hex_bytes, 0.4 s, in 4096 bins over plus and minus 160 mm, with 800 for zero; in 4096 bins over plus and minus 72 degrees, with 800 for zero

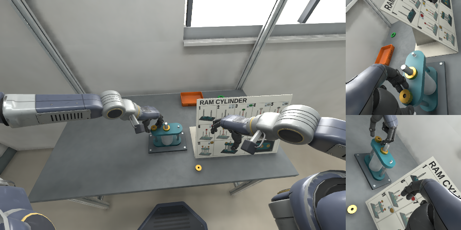R 193 445 255, 0 100 0, -57 0 82, 76, tips 14 1 124, 23 93 126, 6 93 126, -10 40 66, -22 39 59. L -88 494 340, -1 100 0, -77 -1 -64, 33, tips 15 -23 124, 24 -71 125, 6 -71 125, -10 -40 66, -21 -39 60. Base. Head -5 50. Camera 647, 0 77 64, 100 0 0

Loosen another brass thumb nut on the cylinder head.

80080080080080080034C8008008008008008008008008008008008008008008007F77ED7F880B7FCB07A70800800800800800800800800800800800800800800800800800800800800
